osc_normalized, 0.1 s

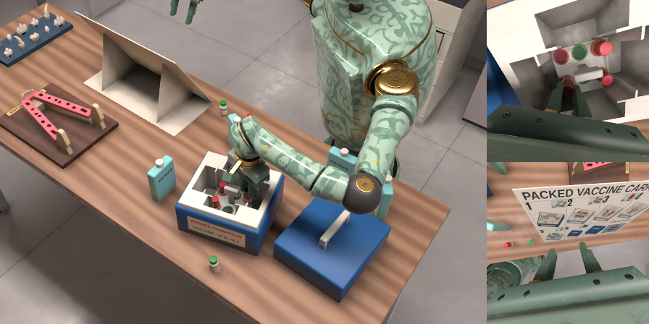R 543 -247 316, 28 -1 -96, 65 -74 19, 44. L 502 261 97, 0 0 -100, 40 -92 0, 19. Base. Camera 782 1094 1215, -20 -63 -75, -95 30 0

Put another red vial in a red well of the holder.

[0.000, 0.000, 0.000, 0.000, 0.000, 0.000, 0.20, -0.001, 0.001, -0.012, 0.000, 0.000, 0.000, 0.76, 0.000, 0.000, 0.000]
